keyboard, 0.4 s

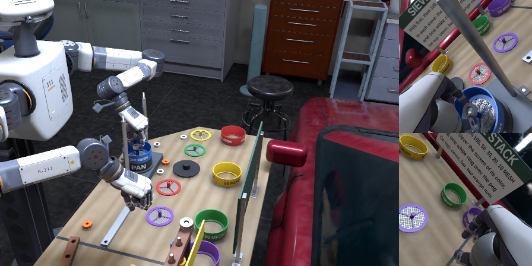R -151 764 831, 0 100 0, 100 0 7, 11, tips 15 28 125, 15 66 125, 6 43 74, -10 40 66, -21 39 60. L -209 796 1193, 0 100 0, -90 0 43, 10, tips 16 -30 124, 15 -64 125, 7 -45 62, -10 -43 56, -22 -42 51. Base. Camera 917, 1 53 85, 100 -3 0

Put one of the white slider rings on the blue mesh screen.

L> f19 w2 l1 x10
